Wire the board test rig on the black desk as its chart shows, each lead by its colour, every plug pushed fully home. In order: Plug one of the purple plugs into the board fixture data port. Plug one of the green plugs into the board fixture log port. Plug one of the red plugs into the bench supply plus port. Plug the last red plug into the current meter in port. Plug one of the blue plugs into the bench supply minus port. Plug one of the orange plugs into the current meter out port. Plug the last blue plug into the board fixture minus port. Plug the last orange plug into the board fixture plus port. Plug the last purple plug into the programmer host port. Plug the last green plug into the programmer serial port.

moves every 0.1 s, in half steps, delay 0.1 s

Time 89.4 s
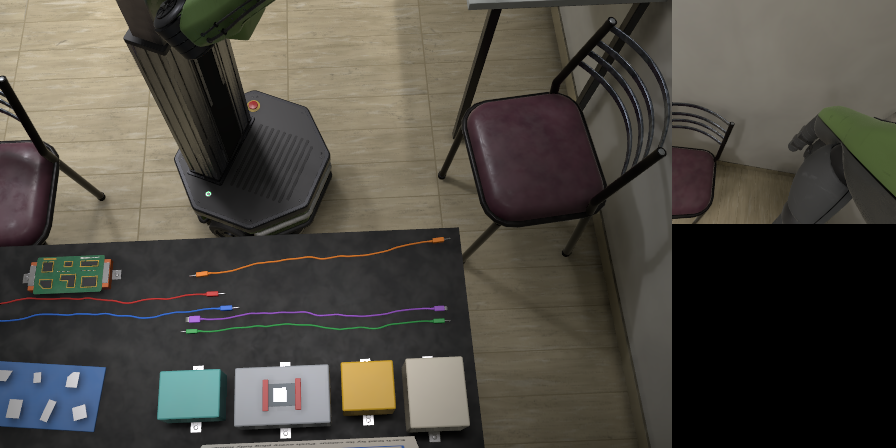C568 R560707458500600500594500465072t515488623i515606624m506544575r490540566e485710461

B502500533
R499500498 B502500524
B501500515
R498498497
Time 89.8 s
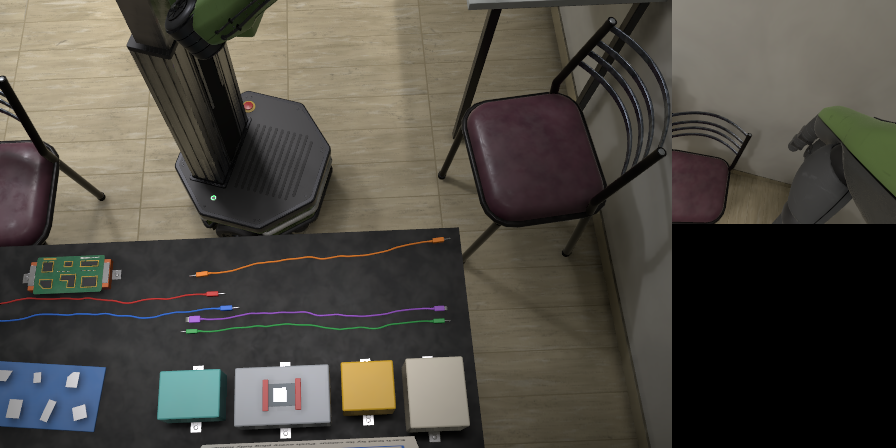C568 R565707470500600500596500473072t515488623i515606624m506544575r490540566e490710468

hold
hold
R500500500
hold
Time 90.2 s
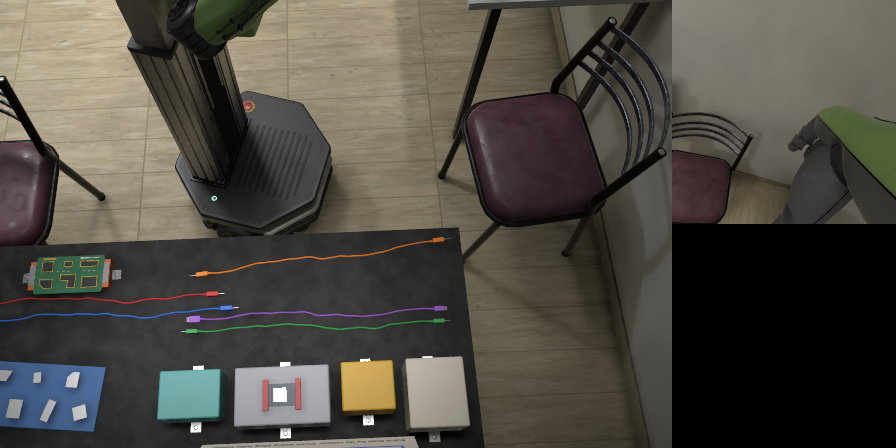C568 R565707470500600500597500474072t515488623i515606624m506544575r490540566e491710468

hold
hold
R509510489504504499500t500503501i500497501
R521522475507508500500t500511502i500489502
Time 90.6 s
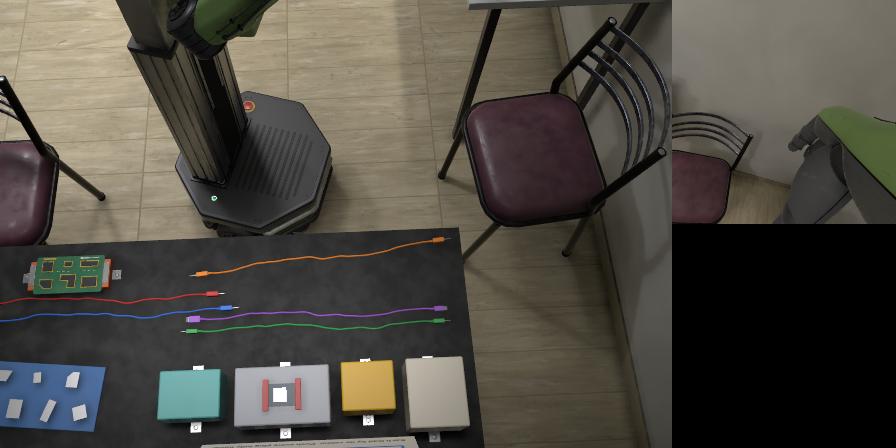C568 R565707470500600500596500474072t515488623i515605624m506544575r490540566e491710468

R539542454513514501500t500511501i500489501
R549556442517518500500t500505500i500494500
R554566431520522497500t500503500i500497500
R551570428519524499500i500497500
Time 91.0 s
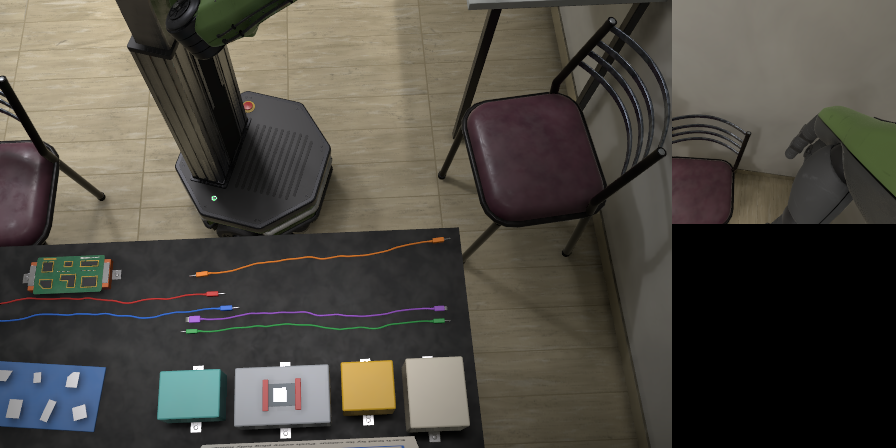C568 R573716461501599510593503464056t515498624i515594625m506544575r490540566e495715463

R547574426519524499500t500510501i500489501m500500498r500501498
R541574428517524500500t500501500i500498500m500500499r500501500
R538578427517524500500t500509500i500492500m500500498r500500499
R534578428516526501500t500498499i500505499m500500501r500500501
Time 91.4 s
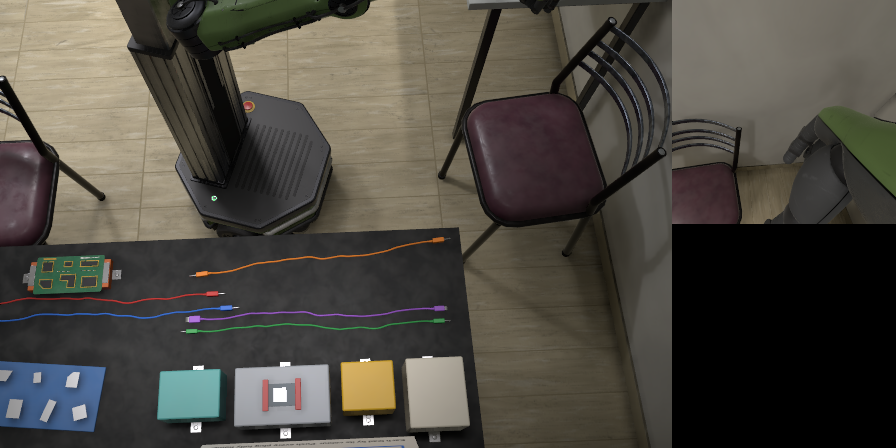C568 R583731446504597523585509449047t515503625i515588626m506544573r490541565e502727453

R530580426514526499500
R526580427514526499500r500500501
R521584427512526499500
R516584427512524499500
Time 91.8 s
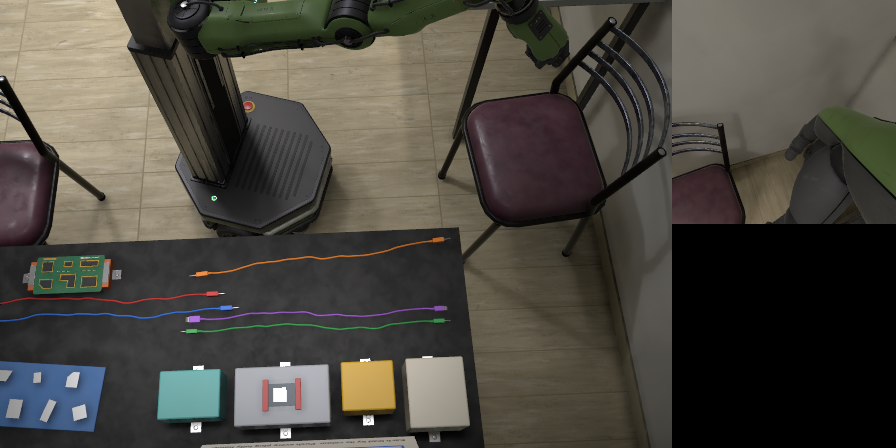C568 R589748431509594533574515435050t515503624i515591625m506544574r490541566e505738445

R511586427510524500500
R508586427510526500500
R503588426508526501500
R498588427508526501500
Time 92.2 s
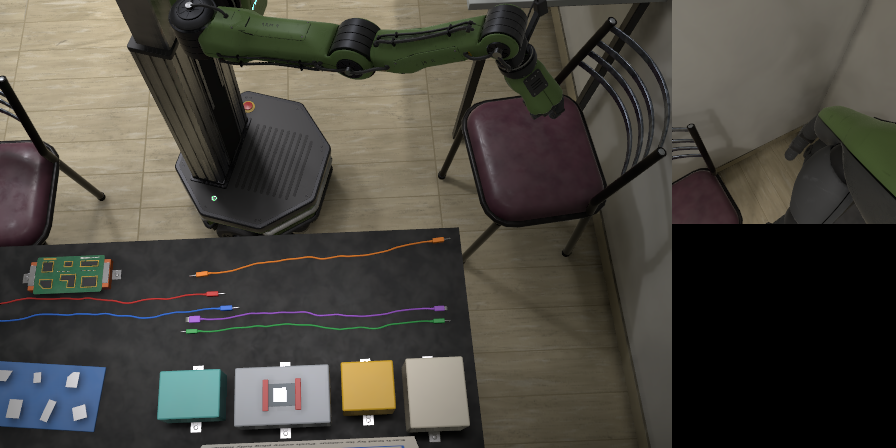C568 R592766417516591537561521424050t515502624i515592625m506544574r490540566e506751437

R494588430508526501500
R489588431506526501500
R484588430506524501500
R481586430503524500500
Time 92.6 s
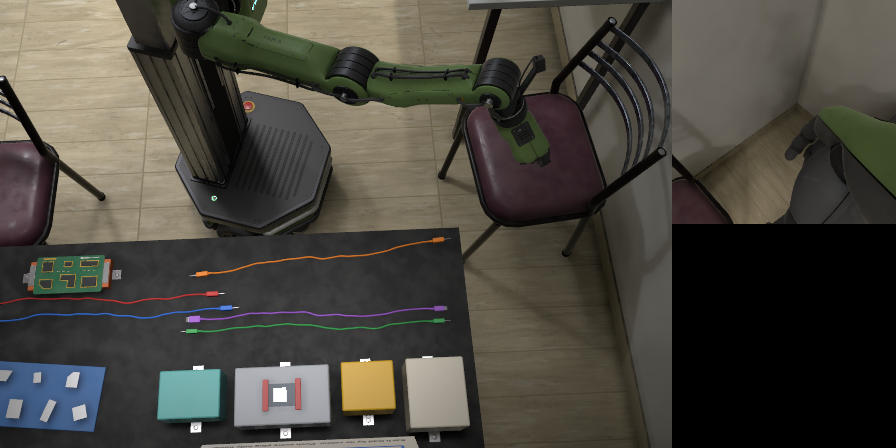C568 R590787400522590539544526414050t515502624i515592625m506544574r490540566e504766429

R478586432503524500500
R473586433503524500500
R469586434501526502500
R466584433501526502500
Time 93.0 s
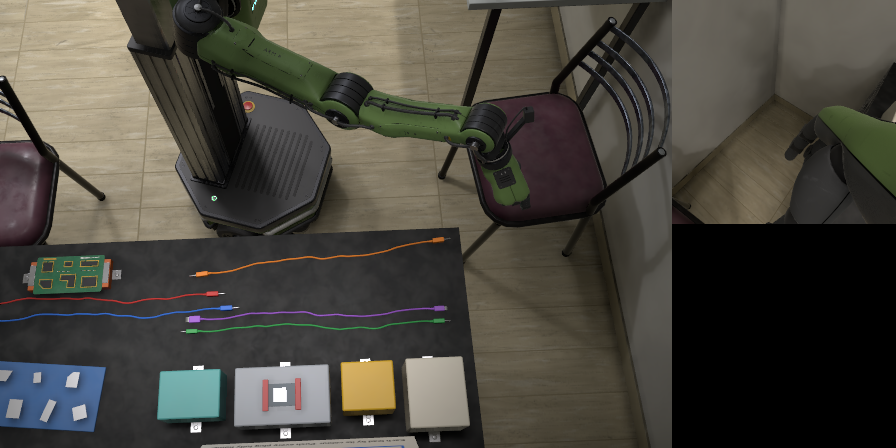C568 R586803388528589536530528409050t515502624i515592625m506544574r490540566e502775424

R461584437501524502500
R458580436498524501500
R454580437498524501500
R451578437498522501500
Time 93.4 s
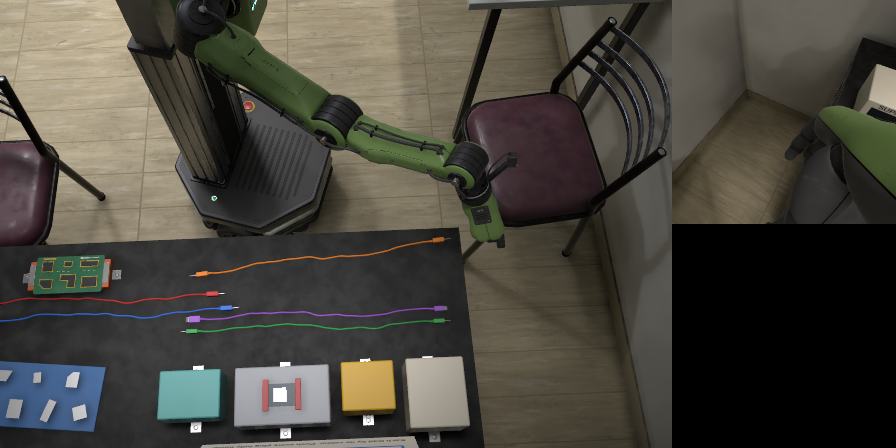C568 R579820374533589531514528405050t515502624i515592625m506544574r490540566e496786419

R446578440497522502500
R444576440496522501500
R440576442496522501500
R439572443494520502500
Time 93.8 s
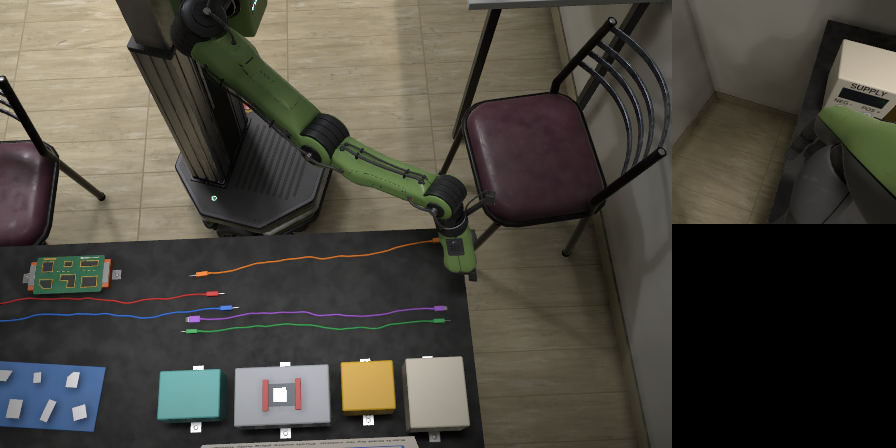C568 R568836361537590524498526403050t515502624i515592625m506544574r490540566e489796414

R441570449493518500500
R447564455494516499500
R460552470496512501500
R475536483
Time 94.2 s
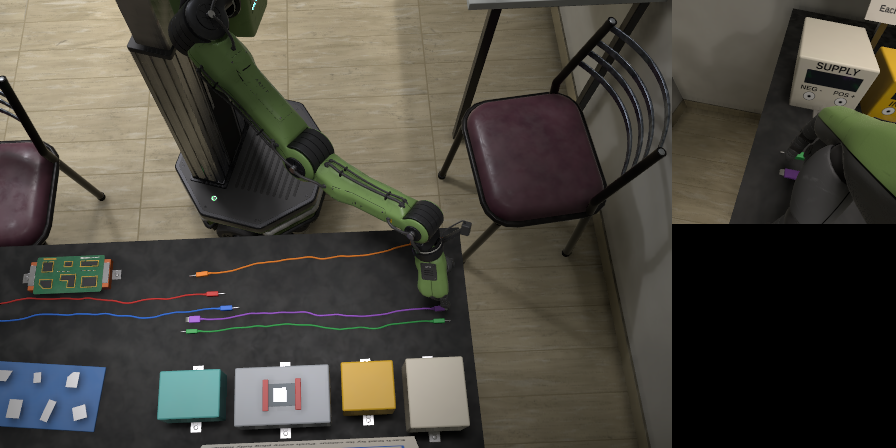C568 R556850350539591516486523404050t515502624i515592625m506544574r490540566e480805410

R488518494
R496506498
hold
hold
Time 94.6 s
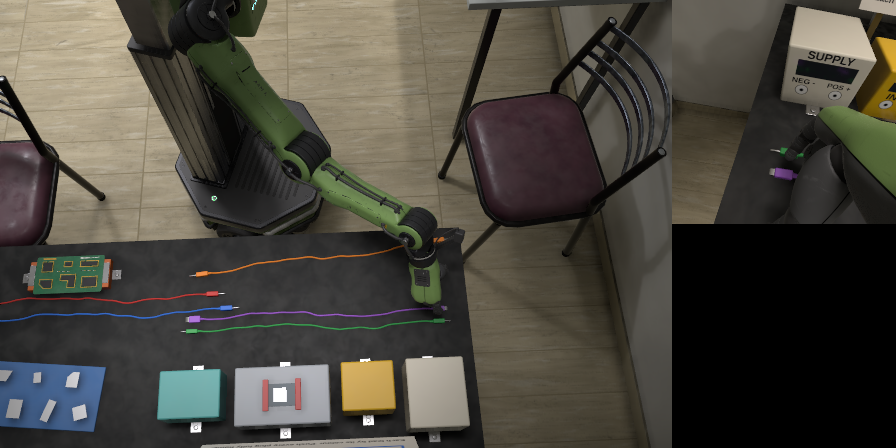C568 R554854349539591514485522404050t515502624i515592625m506544574r490540566e478807410

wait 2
R497510500
R493520498
R494524499
R497524500
R500520500
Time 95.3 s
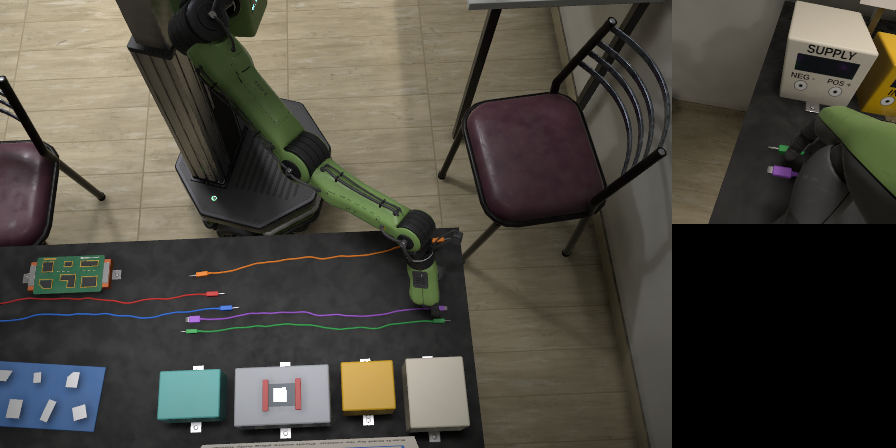C568 R553857349538591514484522404050t515502624i515592625m506544574r490540566e478808410

R501516502
R500508510
R498502521
R497500527
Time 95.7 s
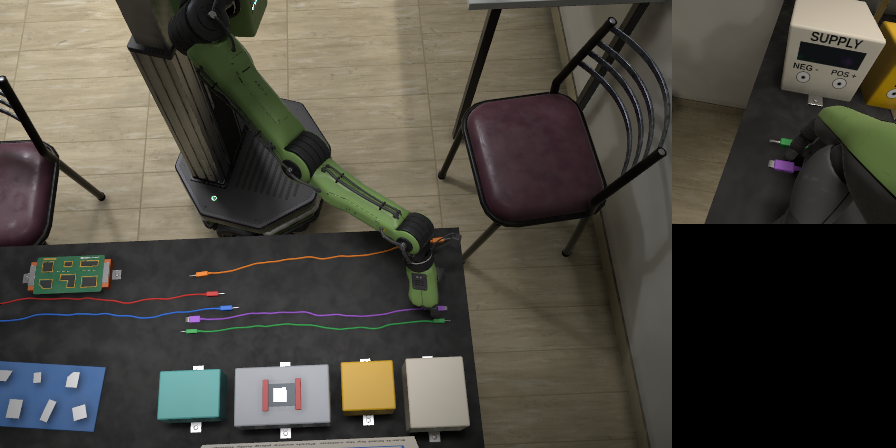C568 R554860349539591515485522404051t515502624i516592625m506544574r490540566e478809411

R500500530
R500500527
R501498522
R501488512
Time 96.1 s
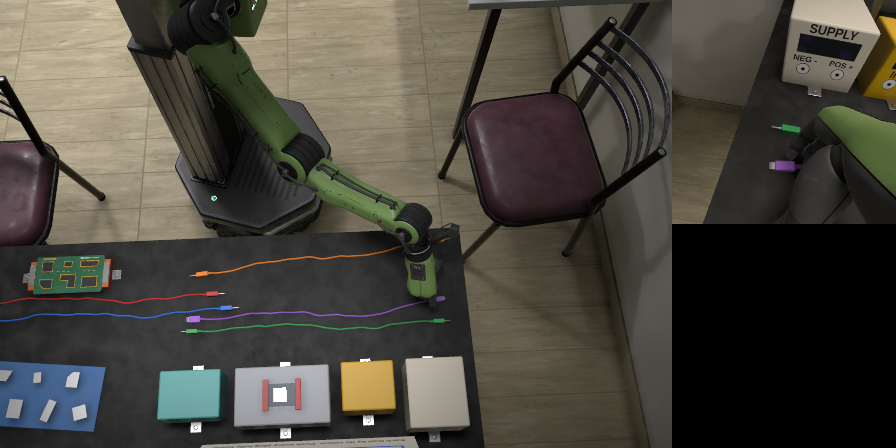C568 R553860355539591514485522404051t515502624i516592625m506544574r490540566e475814413

R502476503
R503470500
R501474502
R500486503
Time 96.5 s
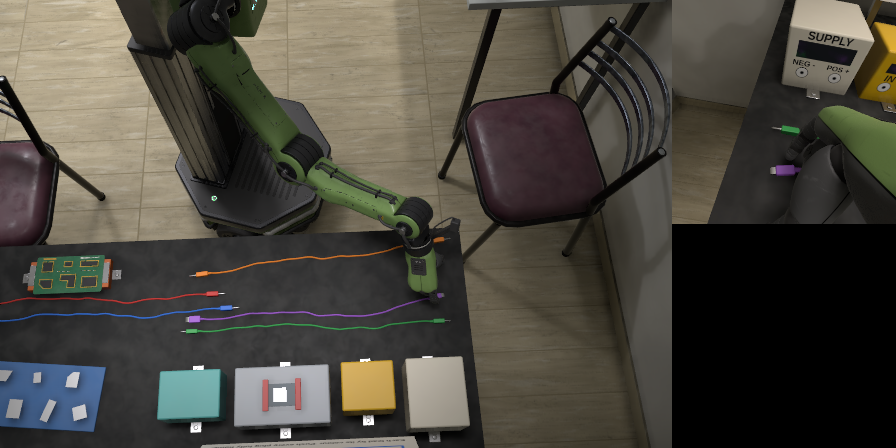C568 R553856356539591514485522404051t515502624i516592625m506544574r490540566e475815413

hold
hold
R499498491497496500500t500501499i500496497
R497496482493492500500t500507494i500487484
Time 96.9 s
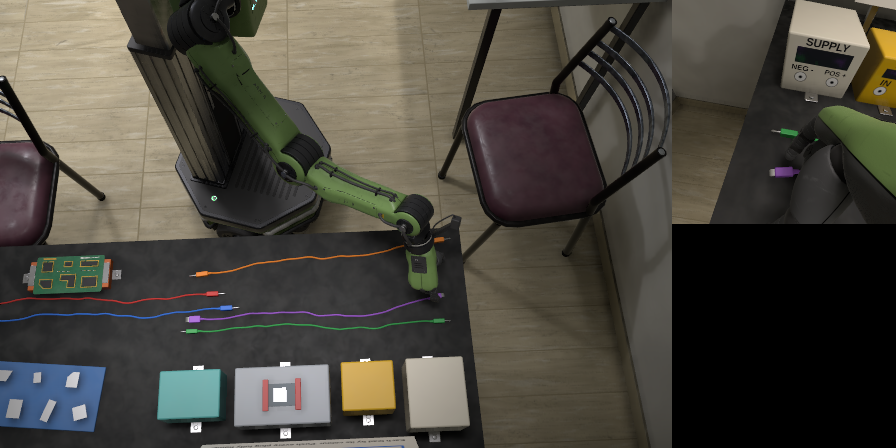C568 R553854356538591514485521404050t515502624i516592625m506544574r490540566e475814412

R493498478488488501500t500513485i500487483
R493500480488486501500t500511484i501491488
R495502484487484502500t501510488i501491496
R497504485487482502500t501510495
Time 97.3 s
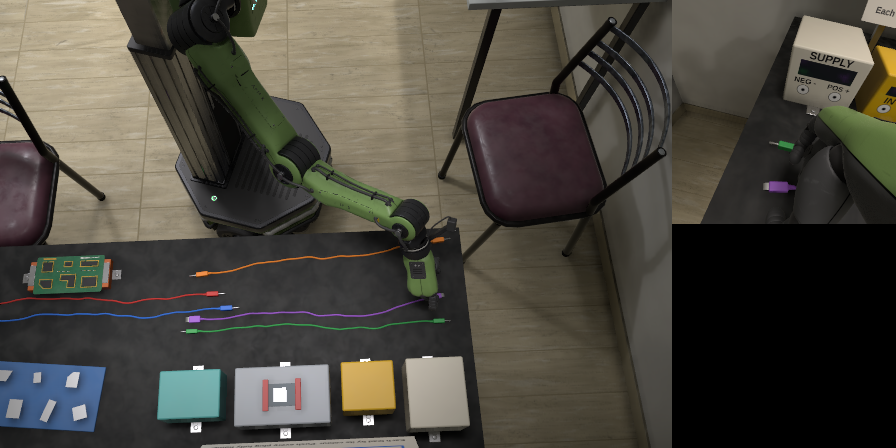C568 R552854352537592510493514401029t516516609i516576608m506544574r490540566e473815411

R497510490486482501500t501506499
R499512491486482501500i500495500
R498514494486482501500
R498516494487482502500i500497500
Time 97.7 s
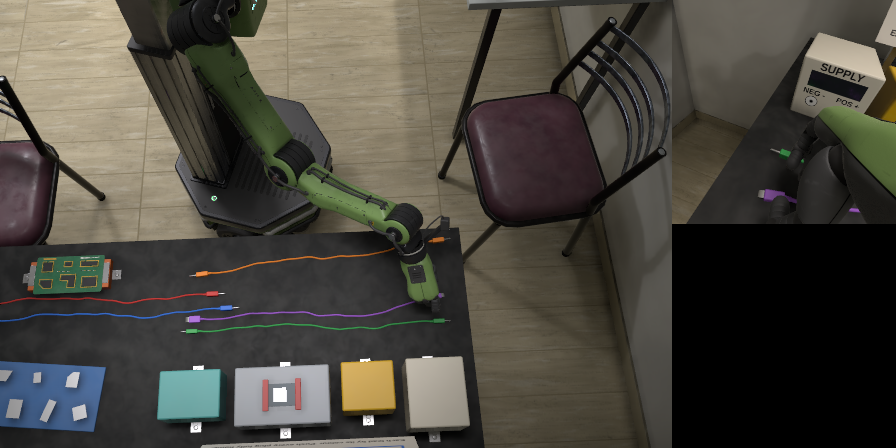C568 R551857349534594505508502400017t517523607i517567608m506544574r490540566e469818411

R498524497491486501500t500503500i500499500
R500528497494492499500t500504500
R500528500497494500500t500501499i500498499
R500524500t500503498i501495498m500500498r500500498
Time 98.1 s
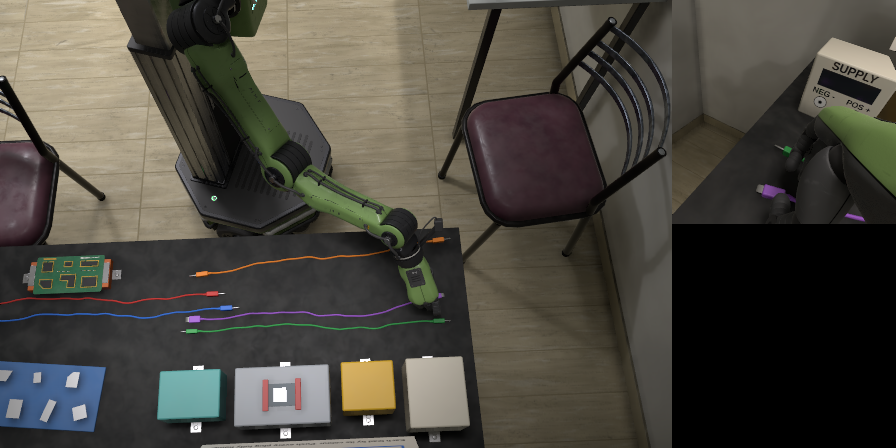C568 R551862349533594503515497401014t517526607i517566608m506544574r490540566e468819411

R500522500t500500499i500499500m501500500r500499500
R500518500499498498500t500503499i500498499m500500499r500500499
R500514500t500500501i499503501m500500501r500500501
R500512500500500500500
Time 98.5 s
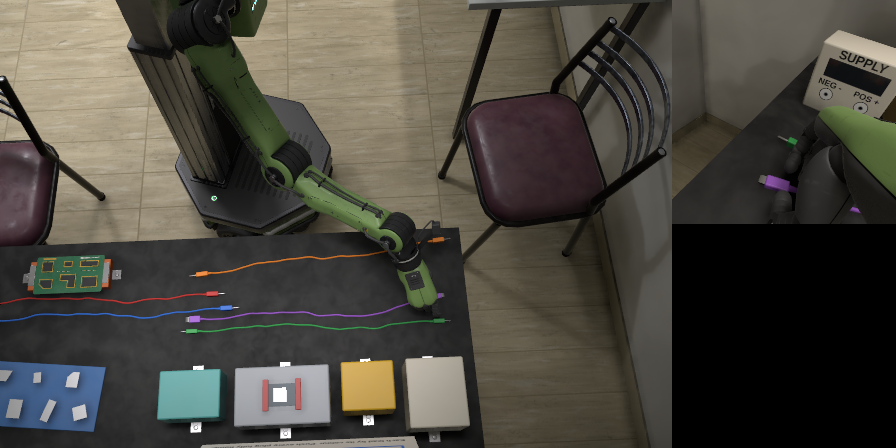C568 R551866349534594503517497401011t517528605i518564607m506544573r490540565e468820412

R501510502
R501508502
R498506501500500500500
hold
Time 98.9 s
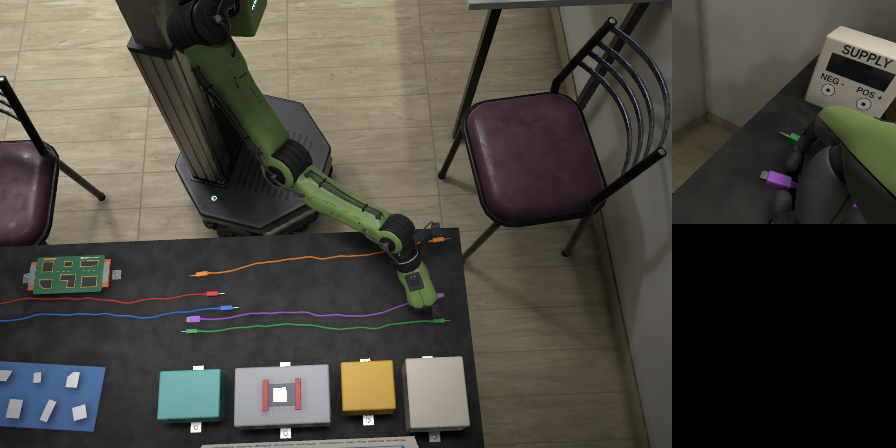C568 R551867349534594503517497401012t517528606i517567608m506544574r490540566e468820412

R500504500t501499501
hold
Rt501503501i501496500
R498506501t500504501i500495500
Ri501495500
R497508500i501495500
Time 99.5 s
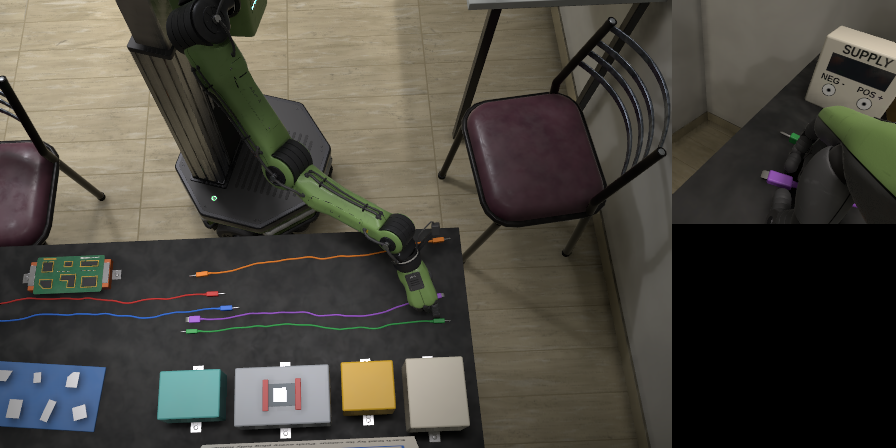C568 R551867349534594503517497401009t518530606i518564608m506544574r490540566e468820412

Rt500502500i501495500
Ri500495500
R498508497t499503501i500495500
Ri499500500
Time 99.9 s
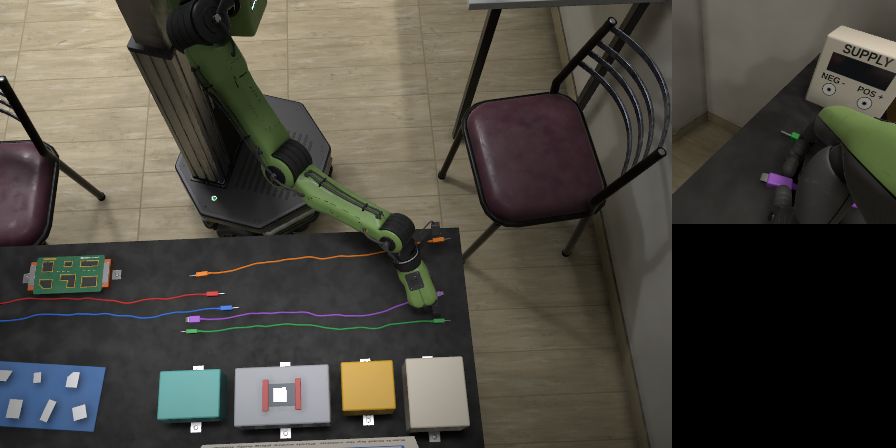C568 R551867349534594503517497401003t518532605i519558608m506544574r490540566e468820412

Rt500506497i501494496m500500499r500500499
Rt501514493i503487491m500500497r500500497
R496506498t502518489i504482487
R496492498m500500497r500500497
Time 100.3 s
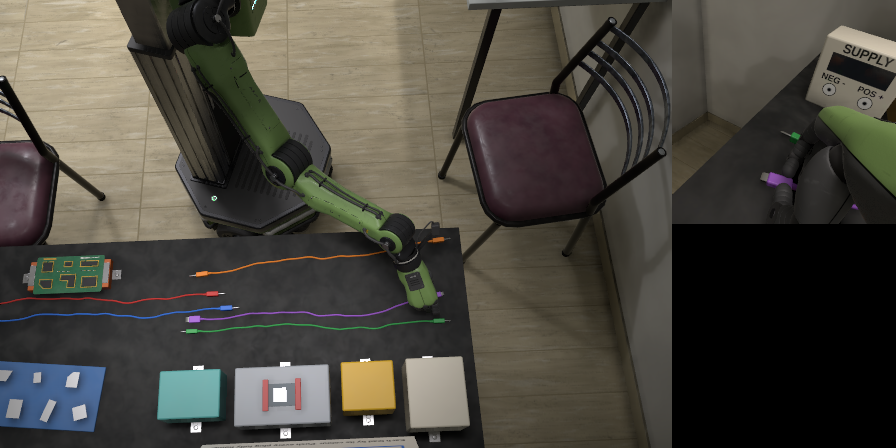C568 R551867349534594503517497401001t518534606i518557608m506544572r490540564e468820412

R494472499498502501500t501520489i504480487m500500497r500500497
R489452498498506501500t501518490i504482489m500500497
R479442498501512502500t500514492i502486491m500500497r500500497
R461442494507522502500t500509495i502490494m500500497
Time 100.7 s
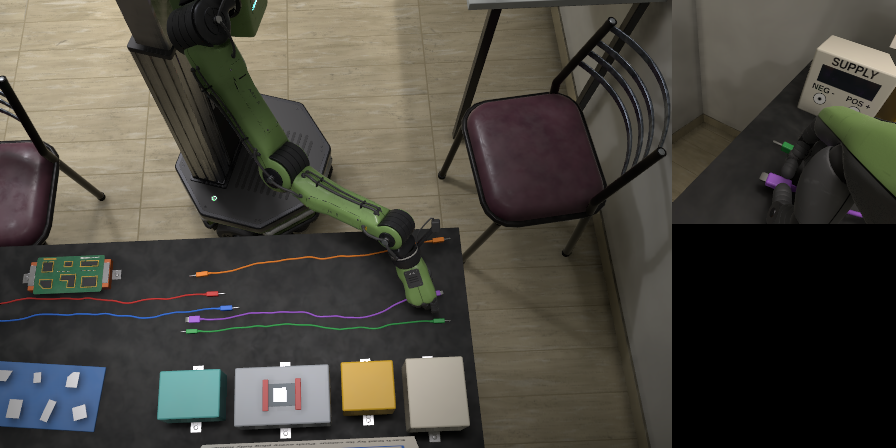C568 R549861349533594502514497401001t518534607i519556609m507544568r490540561e466820411

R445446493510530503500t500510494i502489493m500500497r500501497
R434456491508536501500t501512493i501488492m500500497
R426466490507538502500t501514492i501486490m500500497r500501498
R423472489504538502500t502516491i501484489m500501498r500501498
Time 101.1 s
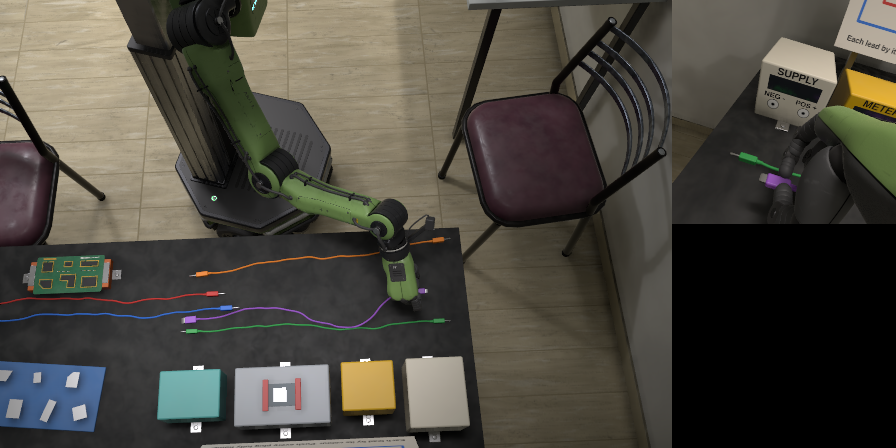C568 R538851347533595499492502400001t518534606i520556609m507544564r490541557e461820407

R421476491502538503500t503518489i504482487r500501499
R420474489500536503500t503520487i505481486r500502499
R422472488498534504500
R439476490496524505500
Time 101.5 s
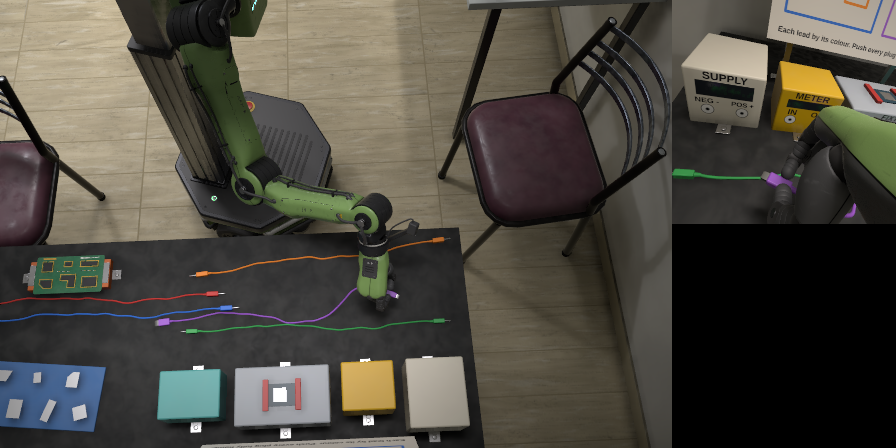C568 R522845344530595492466502406002t518534607i518556608m507545563r490543556e452821403

R459482495496514505500
R480490497t502518488i504482487
R492496499t501514491i503486491m500501499
Rt501510494i502490494r500500499
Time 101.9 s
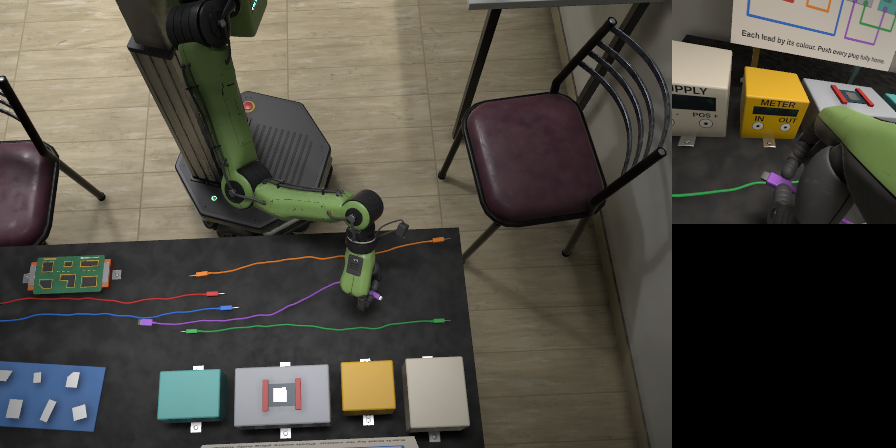C568 R514842343527595487458500409002t518534607i519556609m506545563r490544555e446820400

Rt501509494
R500498500
R500490500r500500501e500490500
R500476500e500476500
